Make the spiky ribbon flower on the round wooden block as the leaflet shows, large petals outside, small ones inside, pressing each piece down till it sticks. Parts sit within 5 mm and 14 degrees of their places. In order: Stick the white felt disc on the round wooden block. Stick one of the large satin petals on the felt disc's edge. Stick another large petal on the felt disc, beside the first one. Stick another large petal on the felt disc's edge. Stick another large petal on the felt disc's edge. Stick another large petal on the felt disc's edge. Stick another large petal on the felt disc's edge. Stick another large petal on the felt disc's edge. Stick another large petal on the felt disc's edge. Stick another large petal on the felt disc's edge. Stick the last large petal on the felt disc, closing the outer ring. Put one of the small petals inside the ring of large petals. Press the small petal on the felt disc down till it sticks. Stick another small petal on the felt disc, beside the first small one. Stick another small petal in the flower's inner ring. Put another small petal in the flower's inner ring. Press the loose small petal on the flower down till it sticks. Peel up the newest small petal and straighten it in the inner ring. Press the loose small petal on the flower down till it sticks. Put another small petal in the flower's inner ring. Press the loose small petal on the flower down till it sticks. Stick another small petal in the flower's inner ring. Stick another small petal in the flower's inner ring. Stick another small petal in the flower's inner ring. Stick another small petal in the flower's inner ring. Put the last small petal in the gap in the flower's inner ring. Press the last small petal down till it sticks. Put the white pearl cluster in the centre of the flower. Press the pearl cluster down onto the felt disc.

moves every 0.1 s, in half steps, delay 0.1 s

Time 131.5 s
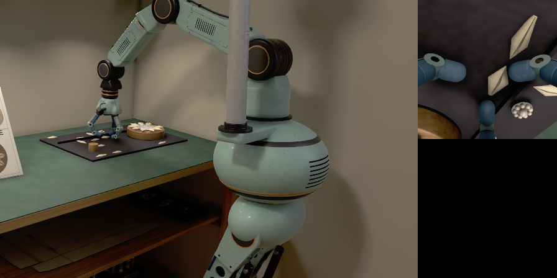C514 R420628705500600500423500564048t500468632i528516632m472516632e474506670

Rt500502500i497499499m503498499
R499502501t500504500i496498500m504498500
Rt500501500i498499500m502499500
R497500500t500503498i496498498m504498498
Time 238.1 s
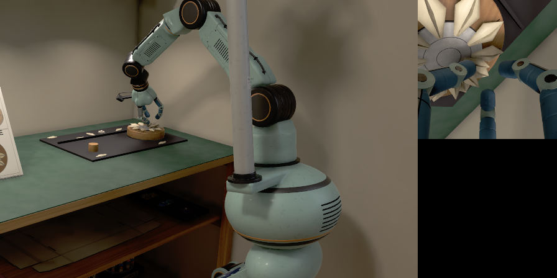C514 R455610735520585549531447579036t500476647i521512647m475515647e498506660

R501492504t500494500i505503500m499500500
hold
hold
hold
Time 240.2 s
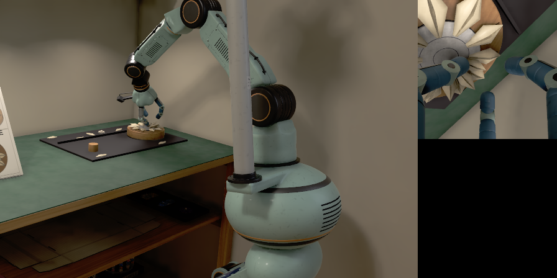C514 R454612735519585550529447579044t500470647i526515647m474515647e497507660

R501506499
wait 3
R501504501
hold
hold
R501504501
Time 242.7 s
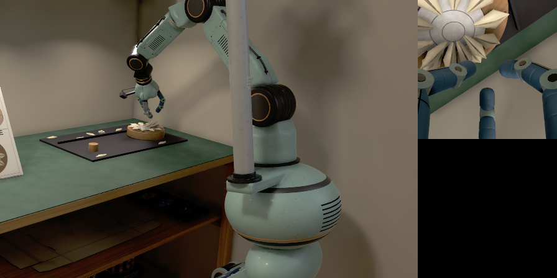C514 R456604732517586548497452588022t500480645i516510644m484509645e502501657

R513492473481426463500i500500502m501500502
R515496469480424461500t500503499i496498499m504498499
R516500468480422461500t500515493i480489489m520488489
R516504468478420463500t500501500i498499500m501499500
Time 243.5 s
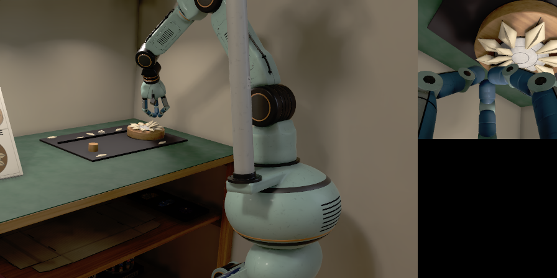C514 R463604718514591539403504525012t500485646i512507645m489507645e508493651

R518508466481418468500
R518508466482418470500
R516510468482416470500i501500500
R516510471484416471500
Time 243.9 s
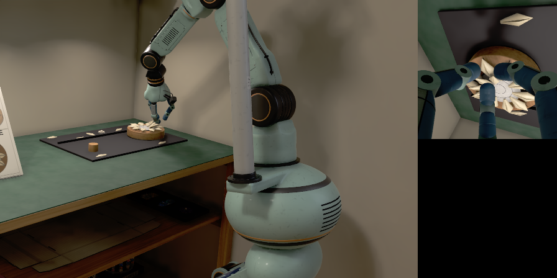C514 R467606711511593536407523470018t500483647i514509647m486508647e511491649

R516510471484416471500
R513508476486422474500
R510508482488428478500
R507506487489444483500
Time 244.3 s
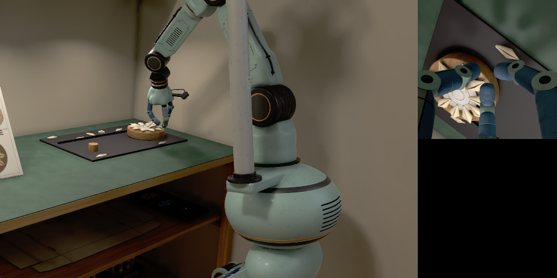C514 R470608705510594531447532421018t500483647i515509647m486508647e513489648

R503502494493462487500
R501500499497482494500
R500500500499494499500
hold
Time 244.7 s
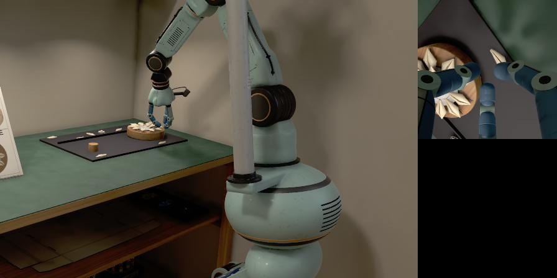C514 R471609704509595529471531410018t500483647i515509647m486508647e513488647

hold
R499524501
R500548503500498500500
R500560506
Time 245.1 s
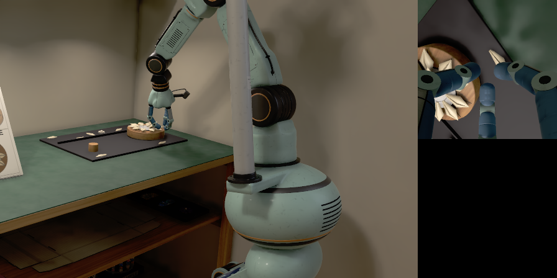C514 R471612704510595529471531409018t500483647i515509647m486508647e513489648

R501556504500498500500
R501542504
R501528501
R501518499
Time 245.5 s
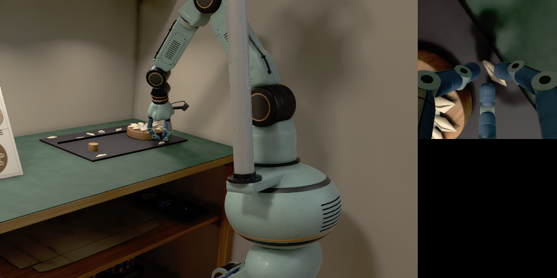C514 R471623705509595529472531409018t500483647i515509647m486508647e507495654

R499512499
R500508500
hold
Ri500502501
Rm499502501
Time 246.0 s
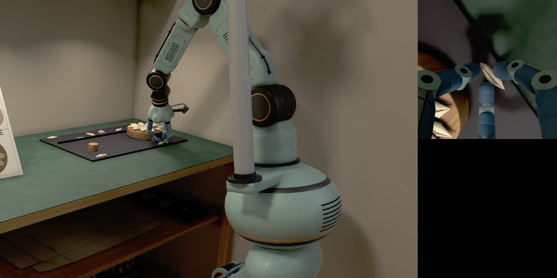C514 R471624705509595529472531409017t500483647i515507646m486507646e506496654

Rt500505500i496500501m504499501
Ri496499501
Rt500505500m504499500
Rt500502499i496500499m504499499
Rt500504498i493498497m507497497
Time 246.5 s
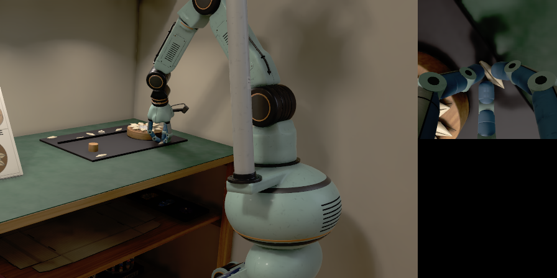C514 R471624705509595529472531409010t500488647i513506647m488505647e506496654

Rt500504498
hold
hold
R501494501
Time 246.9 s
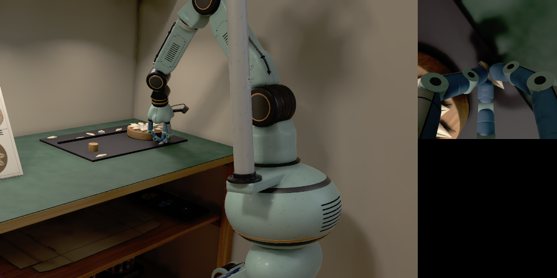C514 R471624705509595529472531409005t500492645i512505646m490503646e506496654

R501484501
R499470501
R496458504501502501500
R491446511503518506500
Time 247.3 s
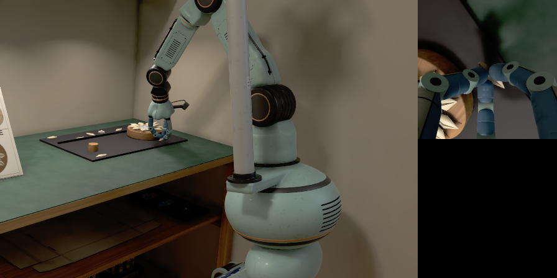C514 R470618706509595530472531409005t500492645i511504646m490504646e509493652

R484438521507538513500
R477446531508560520500
R471462536511576526500
R469478540513584529500
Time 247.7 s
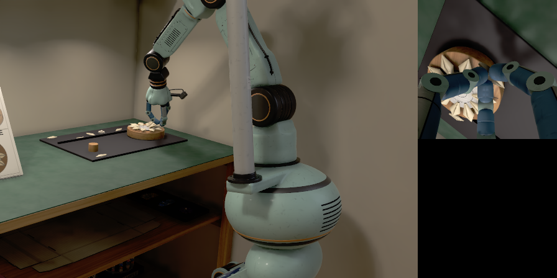C514 R466607712509594532433529431005t500492645i511504646m490504646e511491650

R469488540513584529500
R469496537513582531500
R469500537515582533500
R469504537513582534500
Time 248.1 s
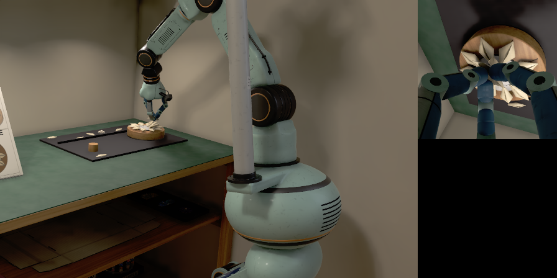C514 R460606719509593536403517480005t500492645i511504646m490504646e508494653

R471508536513584534500
R475512535513582534500
R474512533513582537500
R477510528512576536500
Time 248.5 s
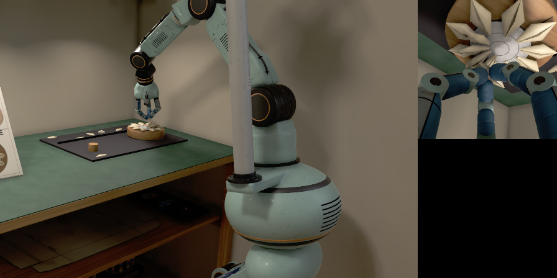C514 R453608728509591540414487549005t500492645i511504646m490504646e502501658

R482510522512568533500
R491508514509552524500
R496502507508534517500
R497500503504518510500
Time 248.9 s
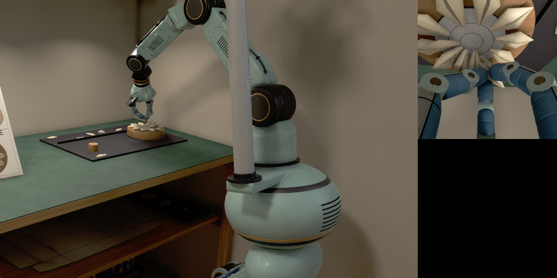C514 R450609732509590543441470575005t500492645i511504646m490504646e500504659

hold
hold
hold
R501510499498506504500
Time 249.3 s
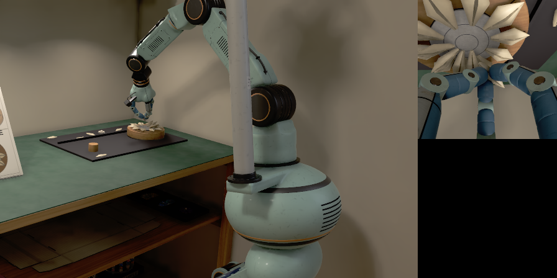C514 R450609732508590543446468578005t500492645i511504646m490504646e500504659

R504518499500510508500
R503522500500508506500
R500518500500502503500
R500514500
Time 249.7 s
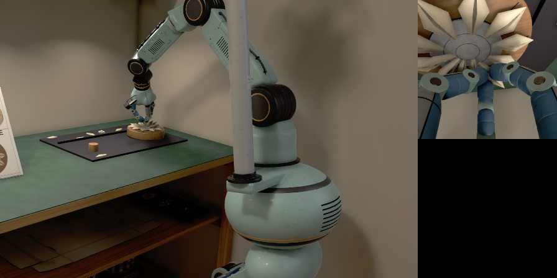C514 R450613732507590543451466580005t500492645i511504646m490504646e499505660

R500510500
R500508500
R500508500
hold
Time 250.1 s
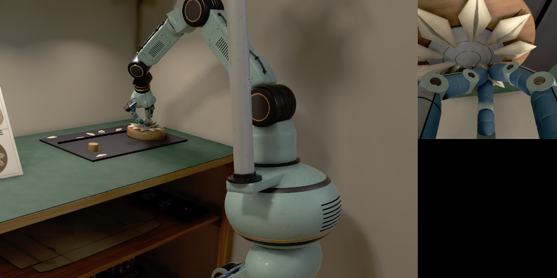C514 R450615732507590543451466580005t500492645i511505646m489504646e499506661

hold
R500500500
hold
hold
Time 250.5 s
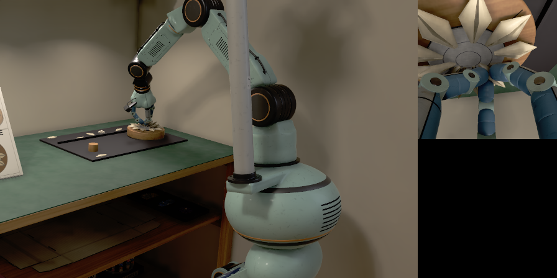C514 R450615732507590543451466580005t500492644i511505646m490504646e499506661

hold
R500502500501500501500
R500504500504500502500t500498501i497500499m503500499
R500504500507500502500t500496502i499501500m500502500
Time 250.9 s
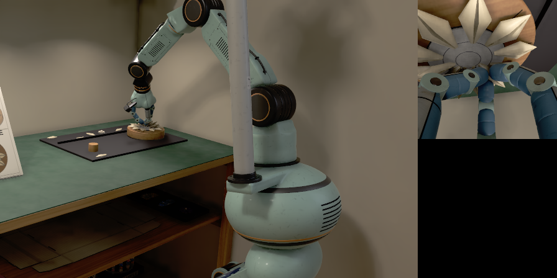C514 R450615732506590544451464580005t500493644i511505646m490504646e499505661

R500504500510500502500t500492502i502502500m497503500
R499502499511500503500t500491503i502503501m497503500
R499502499510500502500t500488503i504504501m495504500
R500502500507500502500t500489502
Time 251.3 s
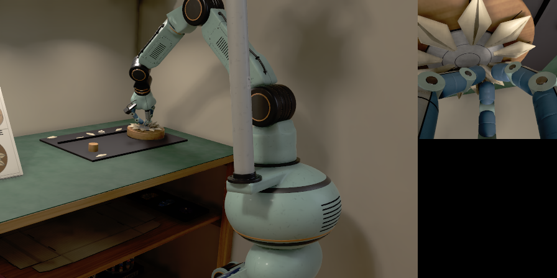C514 R450615731505586550452458577013t500487645i513508647m487507646e499504659

R500504500t500490502i502501500m498501500
Rt500491503
Rt500489503i502501499m498501500
R500502503
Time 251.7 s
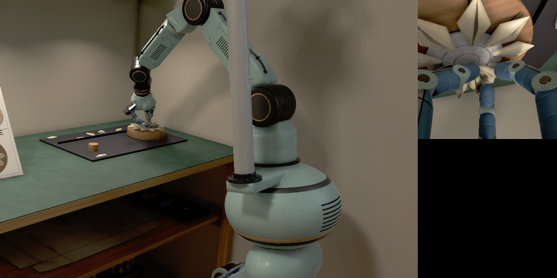C514 R450615731504586552452456576020t500482645i515509647m484509646e499504659

R501498501t500490503i502501500
R501492499
R502484496
R503474497
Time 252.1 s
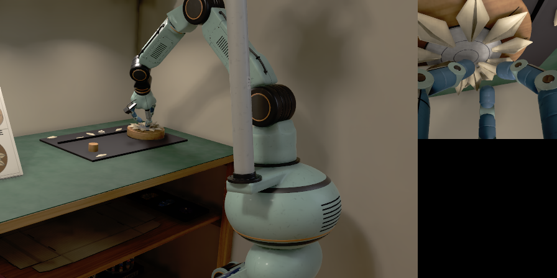C514 R450613731504586551452457576028t500473648i517510646m483510646e500503658

R504468499t500503500
R510468499t500507498
R511470500
R506482500t500504499
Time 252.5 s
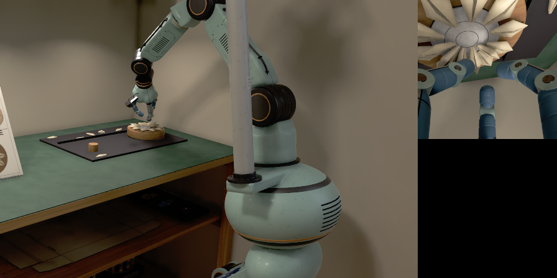C514 R452606731504586552452456576025t500478647i517510646m483510646e503499656

hold
R500500500
hold
Rt500494500i506503500m495503500
R497502503498504507500t500490500i509505500m491505500
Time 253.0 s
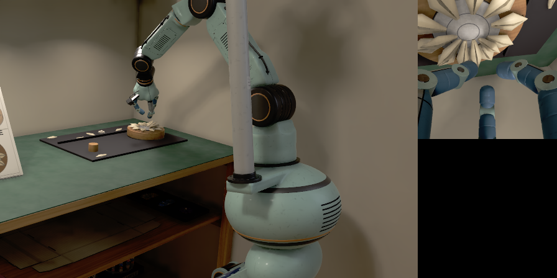C514 R452605731504586551452456576024t500480647i517510646m483510646e503499656

R496504507500508517500m492505500
R494508517499512528500
R491512522499514534500
R492512518499512531500
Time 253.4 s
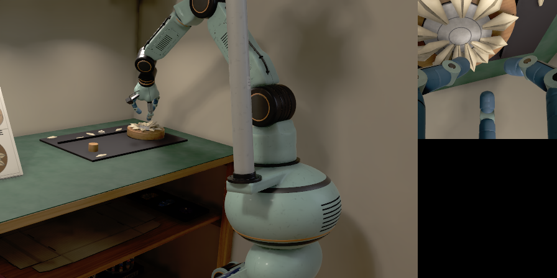C514 R451607733495586551465451580043t500470647i525515646m474515646e505498657

R496508510498510524500
R498502504
hold
R500500500501500501500
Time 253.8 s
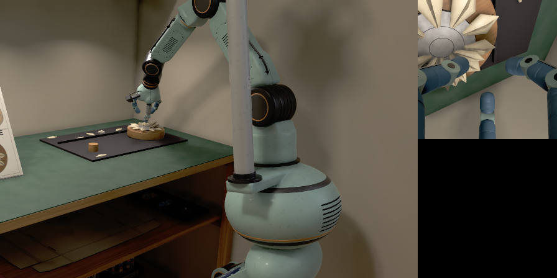C514 R450608735486585551477447582044t500470647i526515646m474515646e506498658

R500500500
R500500500500500500500
hold
hold
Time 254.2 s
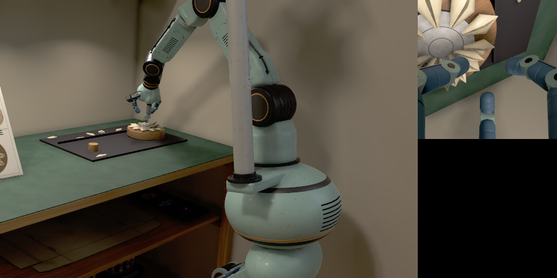C514 R449608735486585551477447582044t500470647i526515646m474515646e506498658

R500510497
R500520497500502500500
R499520499
R499516499
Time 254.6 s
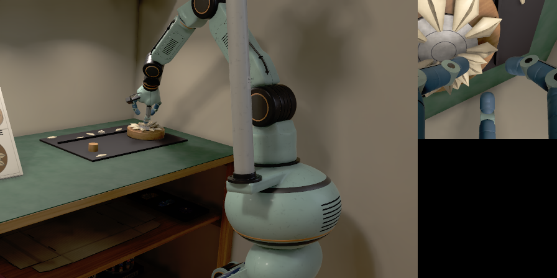C514 R450611735486585551478447582044t500470647i526515646m474515646e505500659

R500514497
R502512496
hold
hold
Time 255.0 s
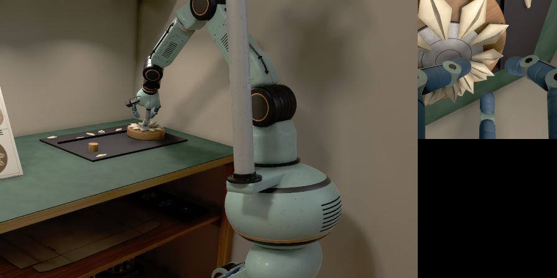C514 R450613734486585551478447582042t500473645i526515646m474515646e505500659

Rt500495501
Rt500495502
Rt500494502
R501492501t500494502
R501482501t500493502
R503476500t500499500
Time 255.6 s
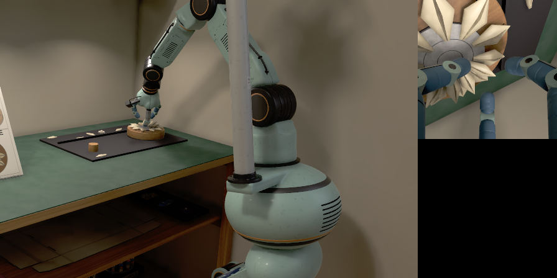C514 R450612734486585551478447582045t500468647i526515646m474515646e505499659

R507478499t500502499
R506486500
Rt500502500
hold
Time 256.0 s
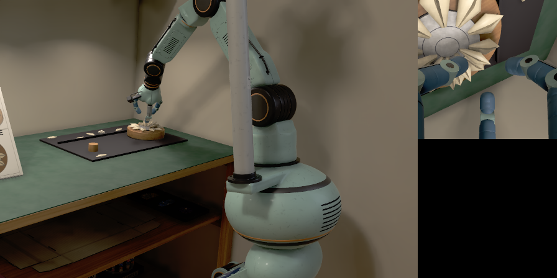C514 R451608734486585551478447582045t500469646i526515646m474515646e507497658

hold
R499494499502490493500t500506500i495497500m505497500
R497486500502478484500t500512500i490494500m510494500
R491484503502464476500t500512500i490494500m510494500
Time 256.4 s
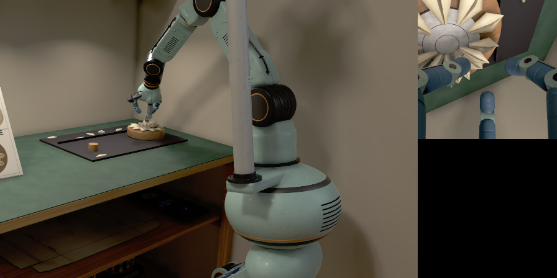C514 R450607734487585551468448579034t500475647i522513647m478513647e507497657

R483484505502450468500t500505498i495497498m505497498
R476488506502438459500t500515493i481489490m519489490
R470492506503430453500t500506498i493496497m507496497
R467496506503424453500t500513494i484491491m516491491
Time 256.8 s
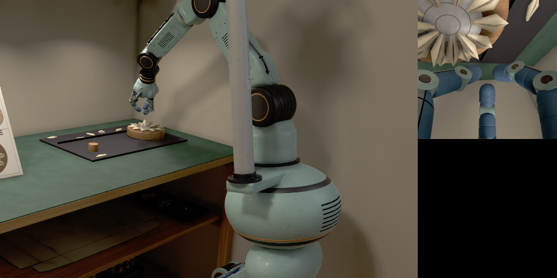C514 R446604735490588547424463554002t500490643i507504641m493504641e505499658

R466498505501424455500t500493504i507504505m493504505
R464502506500424456500i508505505
R463506508500422456500m492505505
R464506509498420458500
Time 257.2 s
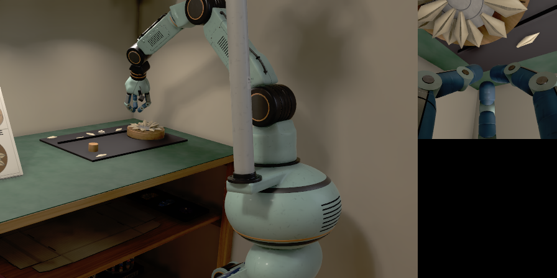C514 R438605736495591542400494501015t500484646i513508646m487507646e499506661

R464508506497420459500
R464510506497420459500
R466510508497420462500
R466510508495420463500
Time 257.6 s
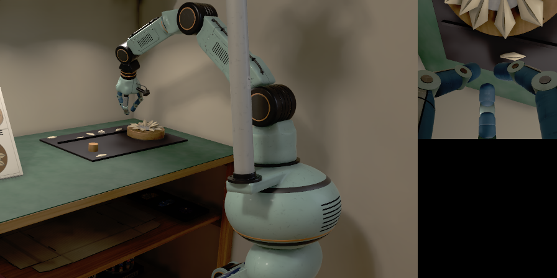C514 R430606738499593536420521444018t500483647i514508646m485508646e493515665

R469510505494422464500
R473508506494426467500
R477508505494432470500
R487506504495446477500
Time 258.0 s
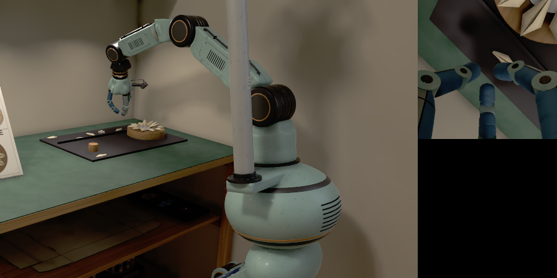C514 R425608739503595532462531413018t500483647i514508646m485508646e489522667

R493502501496464487500
R499500501497482494500
hold
R500500500
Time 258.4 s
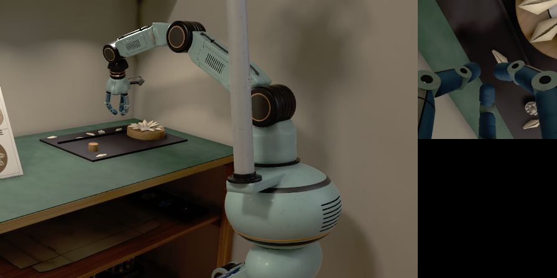C514 R424609739504595530487530406018t500483647i514508646m485508646e487527668

hold
R500504500
R500524500
R499546501
R499556501500498500500
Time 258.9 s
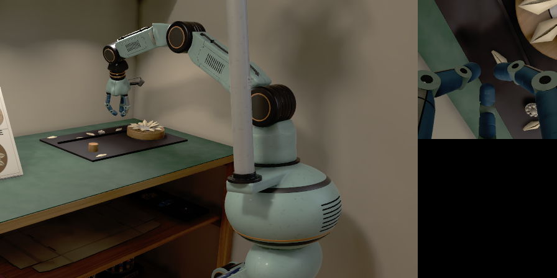C514 R424612739504595530486531406018t500483647i514508646m485508646e486529669

R500556500
R500542500
R500528500
R500518500
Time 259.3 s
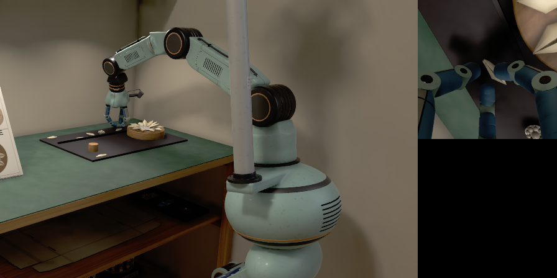C514 R424623739504595530487530406018t500483647i514508646m485508646e485533670

R500514500
hold
hold
R500506500
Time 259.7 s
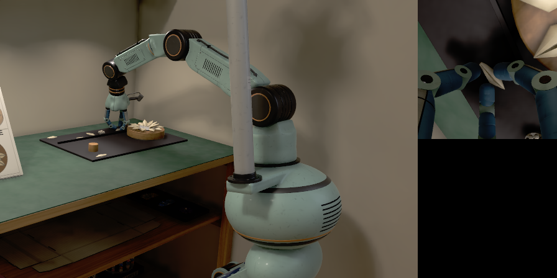C514 R424624739504595530487531406017t500483647i514508646m485508646e485534670

R500508500t500505500i497499501m504499501
hold
Rt500505500i496499500m504499500
Rt500501499i497500499
Rt500504498i494498497m507497497
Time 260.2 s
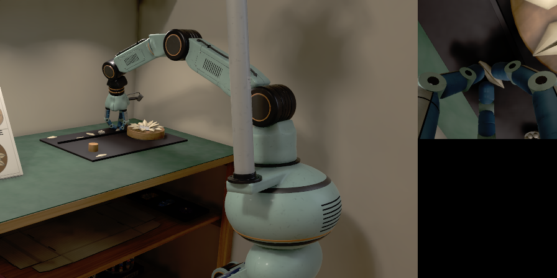C514 R423624739504595530487531406010t500488646i512506646m487506647e485534670

hold
R503506503
Ri496499499
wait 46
R501496504
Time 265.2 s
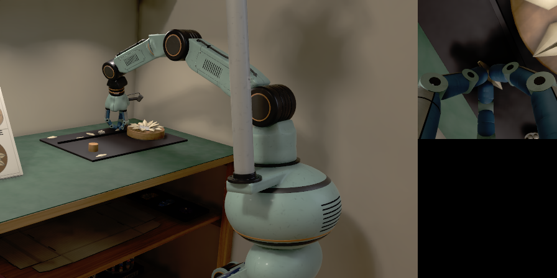C514 R423625739504595530487530406006t500492645i511505645m488504646e485534670

R503484503
R503474500
R506466497501502501500
R514462495503520509500
